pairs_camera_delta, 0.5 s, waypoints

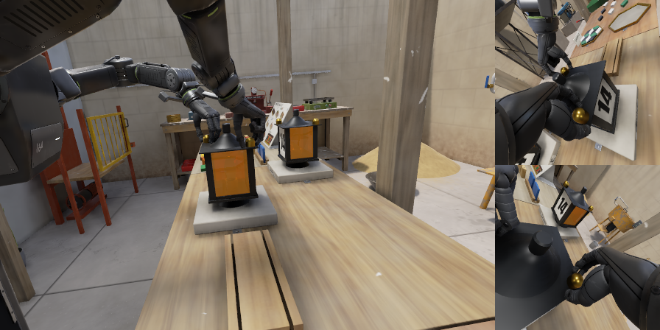R 5 -60 634, 7 96 27, 76 -23 61, 30, tips 12 18 104, 20 61 105, 5 61 105, -8 34 55, -18 33 50. L -121 -79 736, 7 96 28, -81 -11 57, 31, tips 13 -17 105, 20 -60 105, 6 -61 105, -9 -34 55, -18 -33 50. Base. Camera 339, -8 -96 -28

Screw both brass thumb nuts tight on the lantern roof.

R: position x=+2 y=+0 z=+0 rotation rx=-4.2 ry=-59.8 rz=-17.1 grip=-7 thumb thumb_x=+0 thumb_y=+4 thumb_z=+0 index index_x=+0 index_y=-4 index_z=+0 middle middle_x=+0 middle_y=-4 middle_z=+0 ring ring_x=+0 ring_y=-1 ring_z=-1 little little_x=+0 little_y=+0 little_z=-1 | L: position x=+1 y=-1 z=-1 rotation rx=-5.1 ry=-59.6 rz=-17.5 grip=-9 thumb thumb_x=+0 thumb_y=-6 thumb_z=+0 index index_x=+0 index_y=+4 index_z=+0 middle middle_x=+0 middle_y=+4 middle_z=+0 ring ring_x=+1 ring_y=+0 ring_z=-1 little little_x=+0 little_y=+0 little_z=+0
